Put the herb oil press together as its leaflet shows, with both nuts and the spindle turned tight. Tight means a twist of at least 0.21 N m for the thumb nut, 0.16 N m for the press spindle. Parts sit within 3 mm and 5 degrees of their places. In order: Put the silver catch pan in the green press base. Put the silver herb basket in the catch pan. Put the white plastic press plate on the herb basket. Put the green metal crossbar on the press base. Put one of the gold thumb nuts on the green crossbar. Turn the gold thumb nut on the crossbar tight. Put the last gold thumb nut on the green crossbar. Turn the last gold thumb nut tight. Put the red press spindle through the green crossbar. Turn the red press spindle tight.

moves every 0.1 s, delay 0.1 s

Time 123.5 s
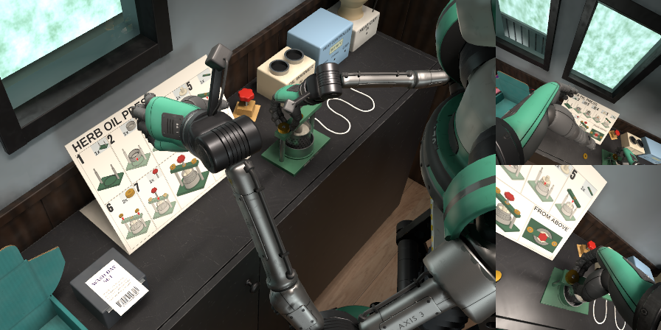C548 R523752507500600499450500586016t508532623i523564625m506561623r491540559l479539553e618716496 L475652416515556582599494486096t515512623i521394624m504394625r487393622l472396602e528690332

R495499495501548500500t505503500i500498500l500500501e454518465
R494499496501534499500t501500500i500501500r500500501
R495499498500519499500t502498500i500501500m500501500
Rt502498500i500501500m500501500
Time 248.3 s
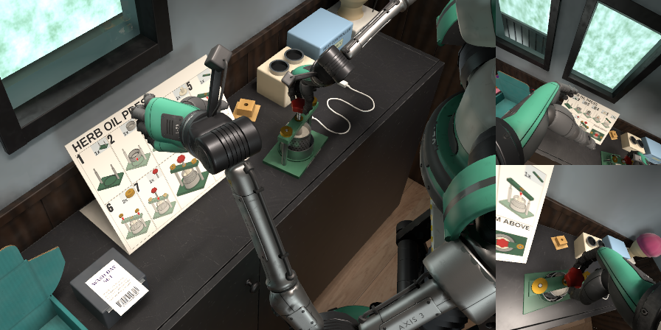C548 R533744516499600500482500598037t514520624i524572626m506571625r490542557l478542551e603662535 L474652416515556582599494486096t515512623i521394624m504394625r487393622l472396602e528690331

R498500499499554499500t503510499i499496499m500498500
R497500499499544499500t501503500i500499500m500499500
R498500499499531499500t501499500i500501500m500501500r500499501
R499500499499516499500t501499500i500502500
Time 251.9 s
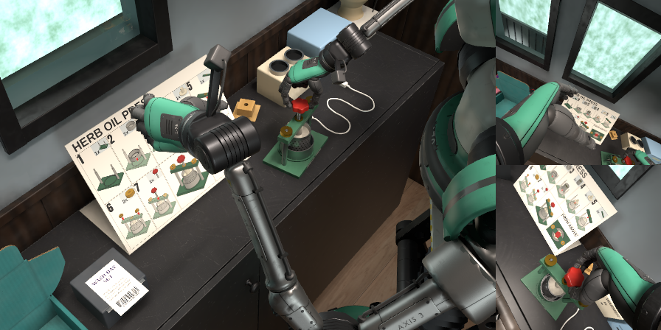C548 R533744516500600500407500537037t514520624i524572625m506571625r490540560l479539554e622649535 L474652416515556582599494486096t515512623i521394624m504394625r487393622l472396602e528690331

R499500498500556500500t503512498r500501498l500501498
R499500498500557500500r500501498l500501498
R498500498500557500500e456530500
R498500498500558499500
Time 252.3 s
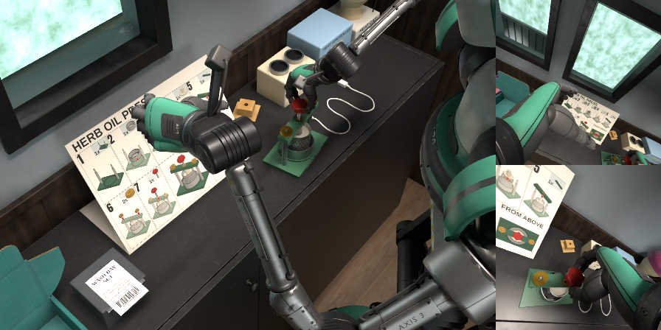C548 R533744516499600499461500592036t513520624i524572625m506571625r490541557l479540552e608660536 L475652416515556582599494486096t515512623i521394624m504394625r487393622l472396602e528690331

R498500499500557499500t505513498r499501499l500501499
R498500499500555499500t504510499i499495499m500497499
R498499499500545499500t502503500i500499500m500499500r500501500
R498500499499530499500t501500500i500501500m500501500r501499501l500499501
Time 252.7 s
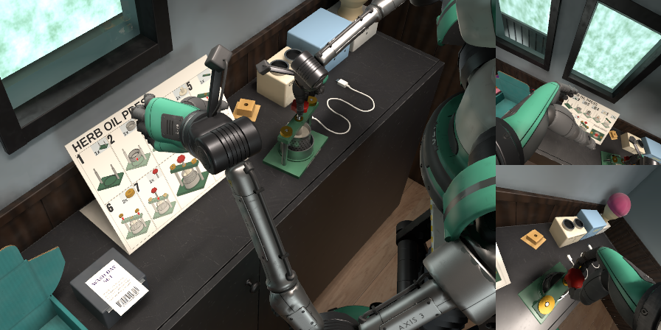C548 R533744516499600501533500594037t512519624i524572625m506571625r490541556l478541551e593669533 L474652416515555582599494486096t515512623i521394624m504394625r487393622l472396602e528690331

R498500499499507499500t501499500i500501500m500501500
R499500499499486499500t501498500i500502500m500501500
R500500499500465499500t501498500i500503500m500501500
R501500500500451500500t501495500i500506500m500505500r500500501l501500501
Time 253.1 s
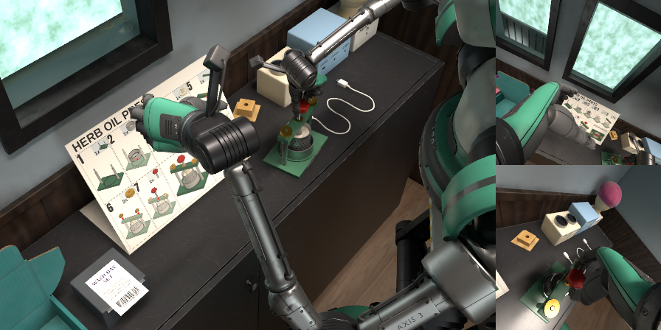C548 R532744516500600500520500598042t513517624i524575626m506574625r491540557l478540552e595668533 L474652416515555582599494486096t515512623i521394624m504394625r487393622l472396602e528690331

R501499500500444500500t501494500i500508500m500509500r500499502l501498502
R502499500500443500500t501495500i500506500r499501505l501499505
R502500500500443500500m500503500r499500504
R501500500500443501500t501502500i500500499r499500506l500500505
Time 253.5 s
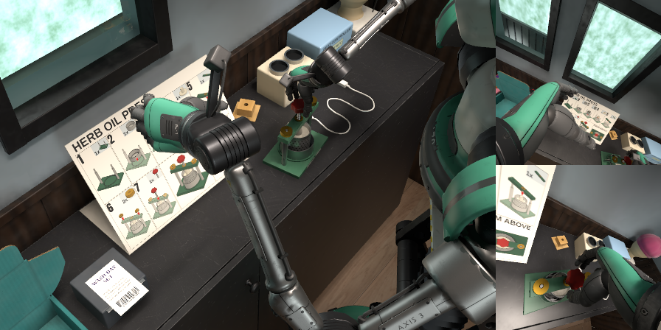C548 R532744516500600500445500583056t514512624i524582626m506582625r490540562l479539556e611658536 L474652416515555582599494486096t515512623i521394624m504394625r487393622l472396602e528690331

R501500501500443500500t501508500i500497500m500497500l500500503
R502500501500445500500t501503500i500498500
R501499501499455501500t500505500i500493500m500493500
R500499501499466501500t500504500i500495500m500495500
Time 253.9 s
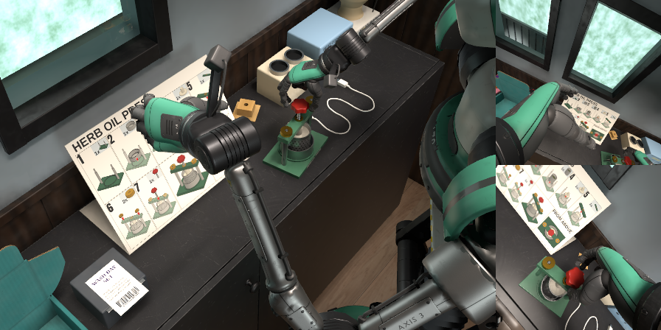C548 R533744516501600500403501523047t515517624i524579625m506578625r490540566l479539559e622648535 L474652416515555582599494486096t515512623i521394624m504394625r487393622l472396602e528690331

R499499501499473501500i500495500m500495500
R500500501499475500500t500503500i500495500m500495500
R500499501500476500500t500499500i500499500m500499500
R500499502500477500500t500505499i500498499m500498499r500501499
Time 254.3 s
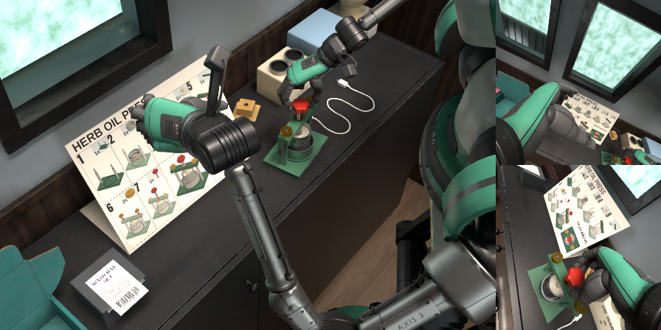C548 R533744516501600500401501487040t515519624i524574626m506573626r490540566l479539559e622645535 L474652416515555582599494486096t515512623i521394624m504394625r487393622l472396602e528690331

R500499501500485501500t500510498i499496499m500497498r500500497l500500497
R500500500500500501500t501512498i499494499m500495498l501500497
R500500499500513500500r500500497e505503500
R501500498500521500500t501511498i499493499m500495499r500500497l501501498
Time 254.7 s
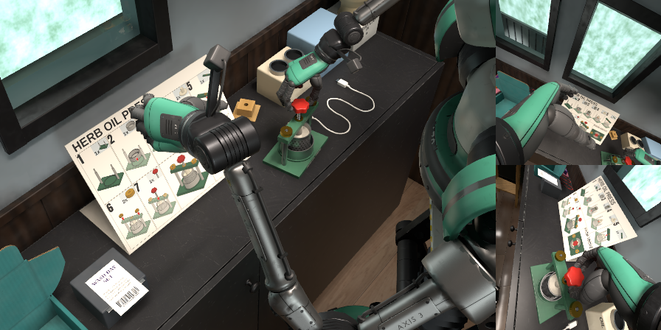C548 R533744517500600500402500482037t515522624i524574625m506572624r490540563l479539557e622645535 L474653416515555582599493486096t515512623i521394624m504394625r487393622l472396602e528690331

R500500499500525500500i499492499l501501498
R500500499500526500500r500500497l500500498
R500500499500526500500l500500498
R499500499500533500500t502509498i500494499m500496499r500501497l500500498
